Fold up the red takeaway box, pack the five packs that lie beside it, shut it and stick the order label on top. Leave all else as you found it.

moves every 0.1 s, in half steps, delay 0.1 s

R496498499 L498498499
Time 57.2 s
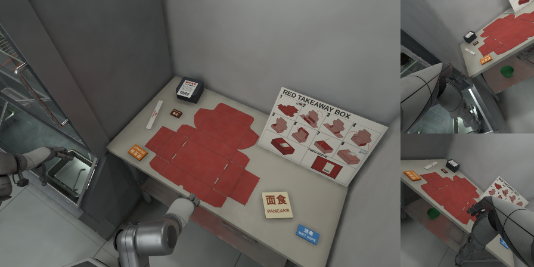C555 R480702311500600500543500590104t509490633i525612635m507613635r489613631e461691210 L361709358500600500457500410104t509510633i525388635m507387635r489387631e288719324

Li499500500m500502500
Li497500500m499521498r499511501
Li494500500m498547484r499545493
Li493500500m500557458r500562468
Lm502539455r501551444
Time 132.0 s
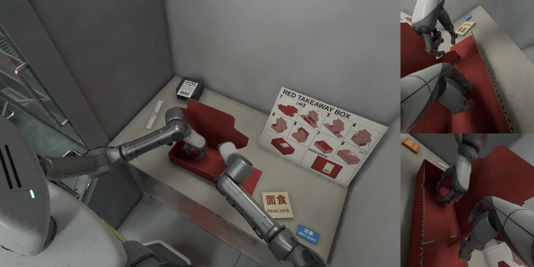C555 R525734383512597522470483594033t513513627i517578623m507547578r489544570e562681268 L488751397484599503404484524021t515468634i525431635m506431635r488430632e396711366

R525498484491532516500m499500502r500500501 L496522501
R525500486494532515500t501502498r500500501 L491520502
R523500490494534515500t501502498m500500501 Li500495502m500496501
R521498491492534514500t501503498 Li500494503m500495502
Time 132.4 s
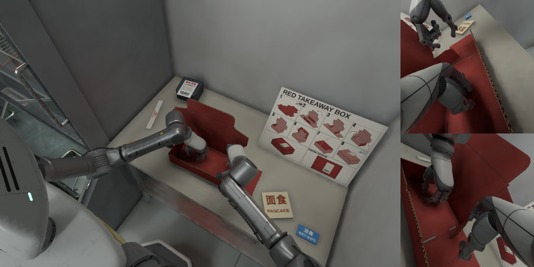C555 R531734379504599515496485599034t513514626i517581623m506547580r489544571e561684264 L489752396486599503404486524018t516468634i525434633m506434634r488430632e395711365

R521498491492532514500t501503497 Li500493503m500494502
R522498494494532515500 Li500492503
R522504496493532517500t501502497 Li501491503m501494502
R519520497494530515500t501502498 Li501490503
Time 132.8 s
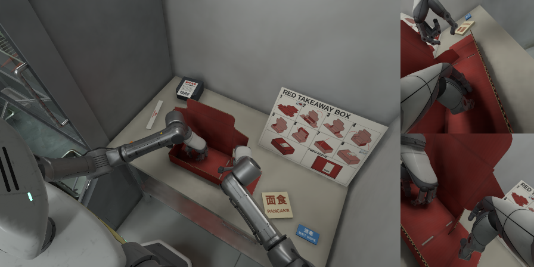C555 R535734377494599509522492597030t514517623i517581623m507547580r489544571e559687263 L488752396486599503404486524018t516468634i524434634m506432634r488430632e395711365

R509554498496518507500t501503499 Lm501494503
R489574501 Li501489504m500494503
R458556501t500501500e469536506 Li501488504m500493503
R432526505e469532514
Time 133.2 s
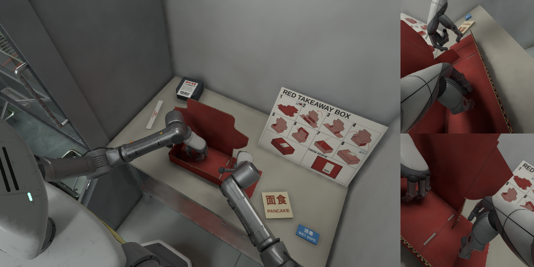C555 R533746377491599508530495595028t515520622i517581623m507547580r489544571e553694263 L488752396487599503404486524019t516468634i524434635m506431635r488430632e395711365

R426508513e467532524 L491522504i501486503
R431504525502500499500e464528534 Li501486503
R444502537505500497500 Li501485502
R459502545505500497500
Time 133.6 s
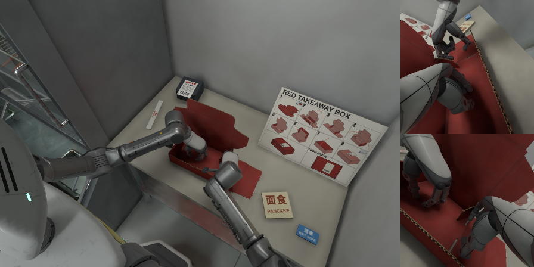C555 R519747382493599510530492595028t515520622i517581623m507547580r489544571e545700269 L488751396487599503404486524020t516468634i525434635m506430635r488430632e395711365

R472502544507500498500 Li501484503
R484500537509500498500 Li501484503
R492500521 Li501483503m501494503
R499496496501500498500i500501501
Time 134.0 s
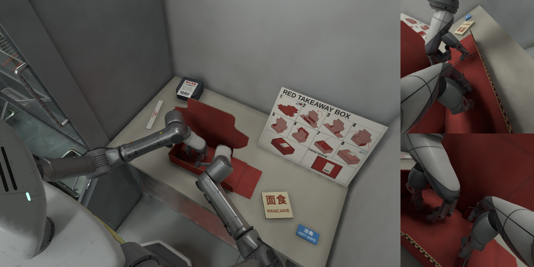C555 R515748389494599515530488595028t515520622i517581623m507547580r489544571e541703275 L488752396487599503404486524020t516468634i525433635m507430635r488430632e395711365

R506478454494500498500 Li501483503
R514460425490500499500 Li501482503
R529444423496502499500e549470443
R538442427502504499500 Li501481503m500495503
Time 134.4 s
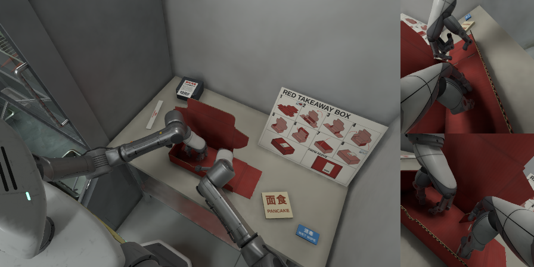C555 R518740377495599512531490595027t515521622i517582624m507547580r489544571e547700265 L488752396487599504404486524021t516468634i525432635m507429635r488430632e395711365

R533460418509504498500i500499499 Lm500496503
R521482406511504497500 Lm500496504
R504500402512504495500 Li501480503
R489514404512502495500
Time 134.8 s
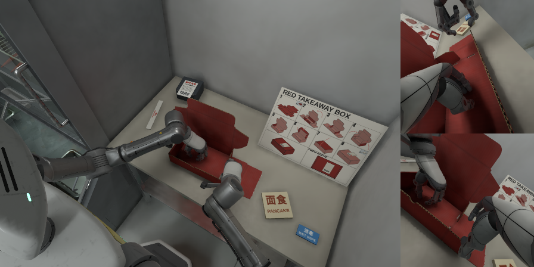C555 R523734358498598520534482592028t515520622i517581623m507547580r489544571e550698243 L488751396487599504404486525021t516468634i524431635m507430635r488430632e395711365

R473530414514502495500e460518394 Li502480503
R470544436514502495500
R481560472514502495500
R498564506511500497500
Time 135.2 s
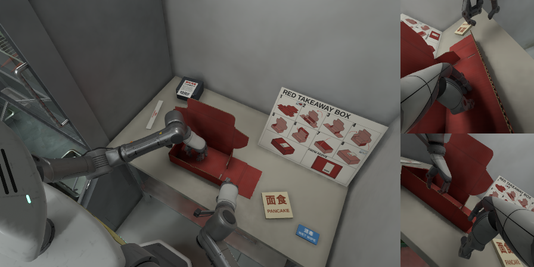C555 R518743345502595530534471589028t515520622i517581623m507547580r489544571e539704225 L488751396487599504404486524021t516468634i524430635m507430636r488430632e395711366

R515540535500500500500
R523514554487498503500e537490570
R520500565480496505500i500501500 Li503481503
R512498561480496505500 Lm499496502
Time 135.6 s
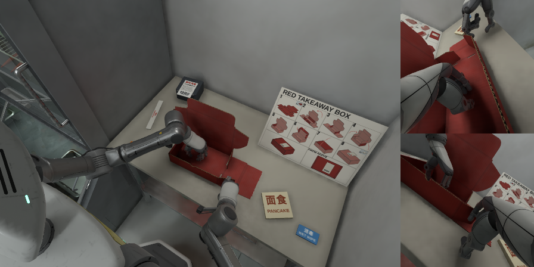C555 R522748354500597525533477591027t515520622i517580623m507547580r489544571e543704236 L488751396487599504404486525021t516468634i525431635m507430636r488430632e395711366

R503498536487498503500
Ri500501501
R498498499
hold
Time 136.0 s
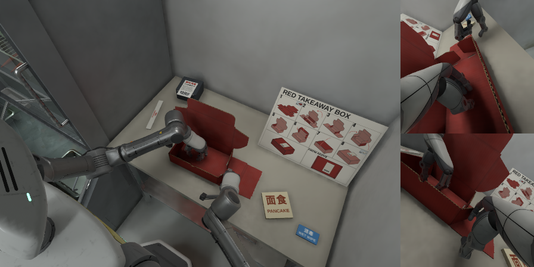C555 R522748359499598519532482593028t515520622i516581624m507547580r489544571e546702243 L488751397487599503404486524021t516468634i525431636m506430636r488430632e395711366

hold
Lm500496501
R501500502 Li502480502
R501502502
Lm501496501
Ri500501499 Lm501497501
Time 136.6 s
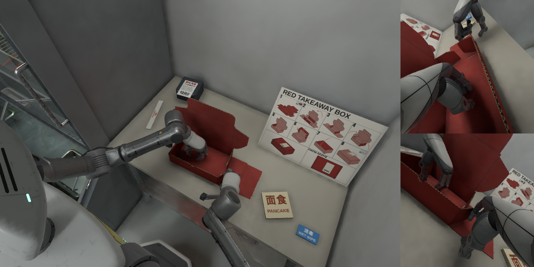C555 R523748359499598519532482593028t515520622i517581624m507547580r489544571e546702243 L488751397487599503404487524022t516468634i525430635m506429636r488430632e395711366

hold
hold
R488498522492498500500
R472498548483494502500
R458496557479494503500 Li502481502m500498501
